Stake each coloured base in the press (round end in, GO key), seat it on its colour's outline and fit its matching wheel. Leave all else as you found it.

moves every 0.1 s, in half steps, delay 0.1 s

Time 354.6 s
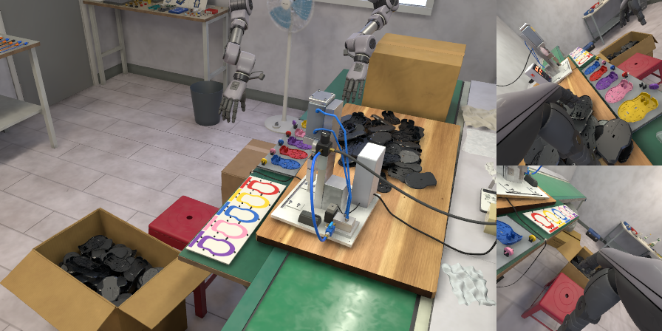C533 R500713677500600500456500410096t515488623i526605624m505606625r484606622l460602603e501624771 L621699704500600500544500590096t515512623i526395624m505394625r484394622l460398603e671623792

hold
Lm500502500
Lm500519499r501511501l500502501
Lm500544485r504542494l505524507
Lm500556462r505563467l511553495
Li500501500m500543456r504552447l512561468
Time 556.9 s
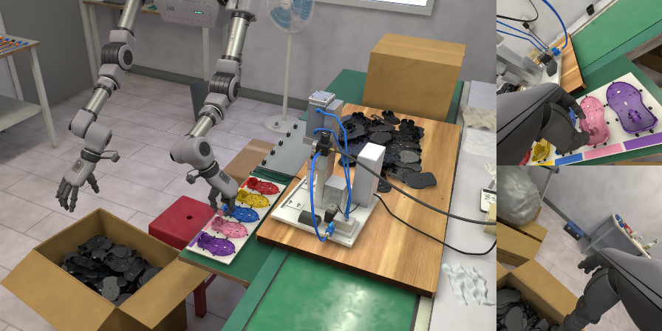C533 R373734553491599505448500415096t515488623i526605624m505606625r484606622l460602603e392642642 L490727531487599508403486520010t514472624i522438625m505455563r488457556l472461551e490656611

Lt504489498l500499500
L500502500
L499508501500502500500
L499516504499502501500
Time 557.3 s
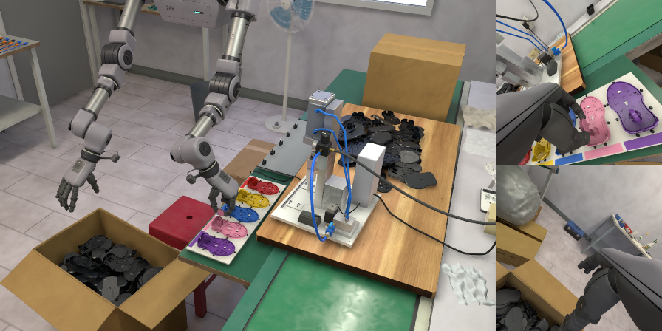C533 R373734553491599505448500415096t515488623i526605624m505606625r484606622l460602603e392642642 L490728532487599508403486521011t516472624i522438625m505455563r488457556l472460551e490656611

L497528506497502500500
L497534506497502500500
L497532506t501488497i499511497
L500526503
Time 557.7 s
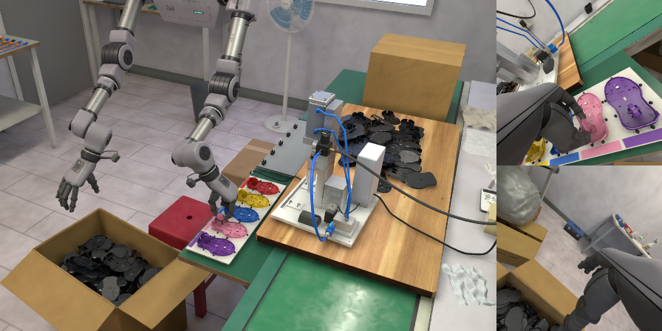C533 R373734553491599505448500415096t515488623i526605624m505606625r484606622l460602603e392642642 L490734533487599507404486522011t516472624i522438625m505455563r488457556l472460551e489656611

L500518500
L499510499
hold
hold
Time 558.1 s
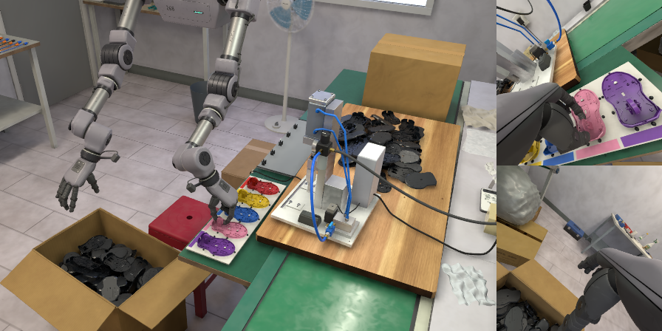C533 R373734553491599505448500415096t515488623i526605624m505606625r484606622l460602603e392642642 L490737533487599507404486522010t515472624i522438626m505455563r488457556l472460551e488655610

hold
Lt501494498i499505498
Lt500501500i500501500
Li500499500
hold
Lt500501500i500499500
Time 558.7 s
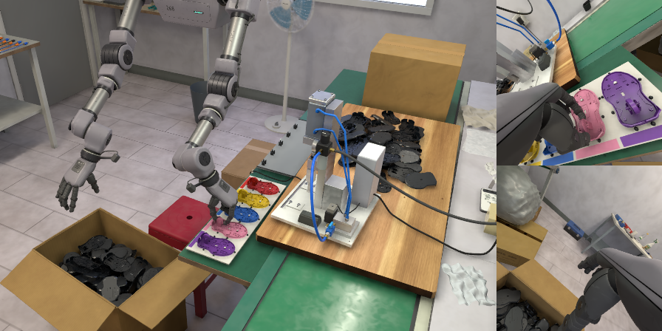C533 R373734553491599505448500415096t515488623i526605624m505606625r484606622l460602603e392642642 L490737533487599507404486522013t514474624i522437626m505455563r488457556l472460551e488655610

Li500499500
Lt500505500i500495500m500500501
Lt501508500i501492500m500501505r500502504l500502504
Lt501509500m500502507r500501505l501503505
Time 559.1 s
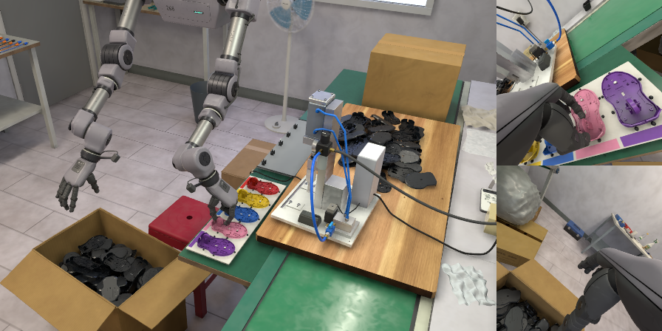C533 R373734553491599505448500415096t515488623i526605624m505606625r484606622l460602603e392642642 L490737533487599507404486522018t515477624i522433626m505455564r488457556l472460552e488655610

Lt500506500m500502508r500501505l501502506
Lt500499500m500500506r500501506l500501505
Lt500497500m500500504
L500498500t500496500m500499503r500501504
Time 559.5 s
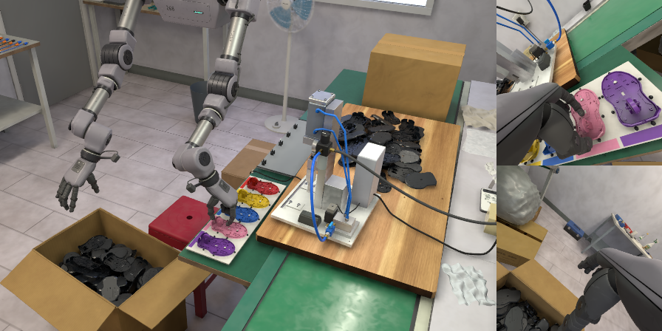C533 R373734553491599505448500415096t515488623i526605624m505606625r484606622l460602603e392642642 L490737533487599507404486522023t515480624i523428626m505457572r489459564l473462559e488655610

L500492500r500501502
L501476501
L502454504
L501438520
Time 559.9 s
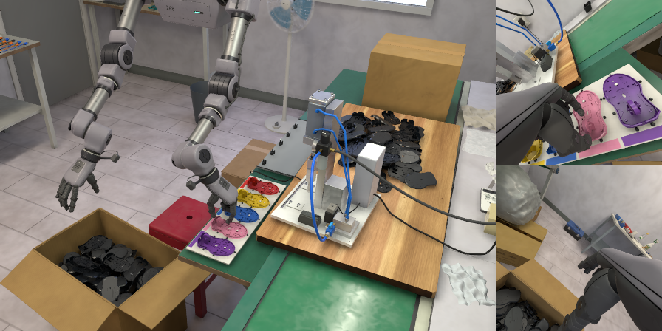C533 R373734553491599505448500415096t515488623i526605624m505606625r484606622l460602603e392642642 L490731533487599507404486522021t515478624i523428626m505456574r489460566l473462559e490657613

L499436543
L500440562
L501448571
L500464559
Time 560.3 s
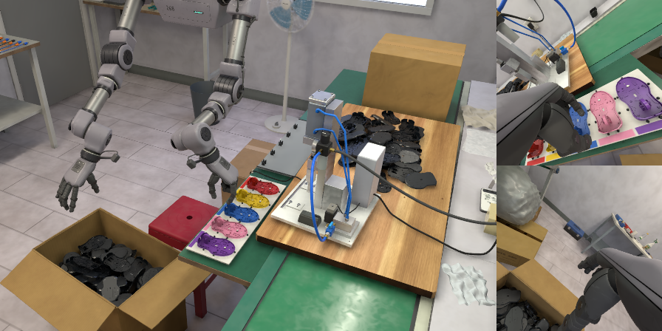C533 R373734553491599505448500415096t515488623i526605624m505606625r484606622l460602603e392642641 L490719545487599506404486522021t515478624i523428626m505456574r489460566l473462559e493664626

L499480537
L499492516
L500498503
hold
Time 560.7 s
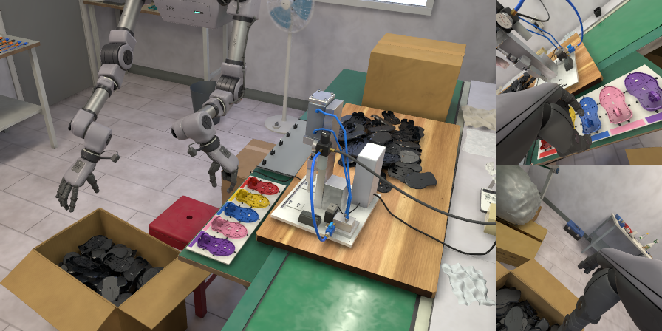C533 R373734553491599505448500415096t515488623i526605624m505606625r484606622l460602603e392642642 L490716549487599507404486522021t515478624i523428626m505456574r489460566l473462559e494666631

hold
hold
hold
hold
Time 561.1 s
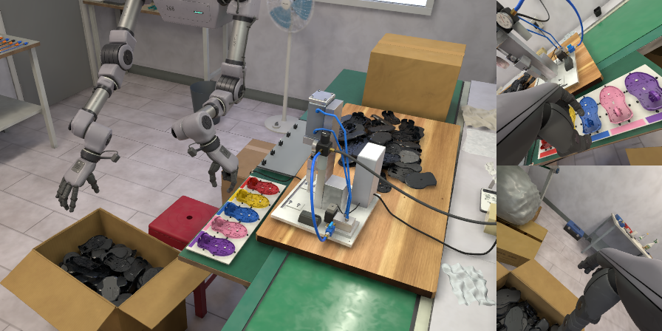C533 R373734553491599505448500415096t515488623i526605624m505606625r484606622l460602603e392642642 L490716550487599507404486522021t515478624i523428626m505456574r489460566l473462559e494666631

hold
hold
hold
hold
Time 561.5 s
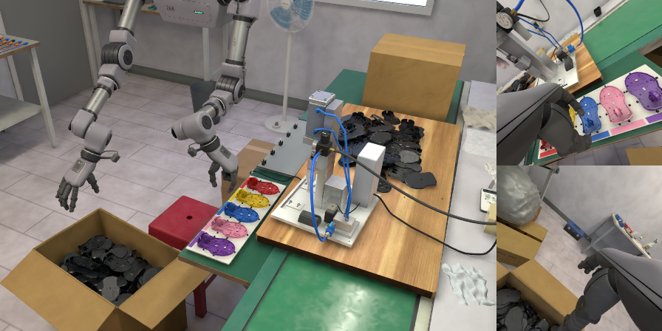C533 R373734553491599505448500415096t515488623i526605624m505606625r484606622l460602603e392642642 L490716550487599507404486522021t515478624i523428626m505456574r489460566l473462559e494666631

done
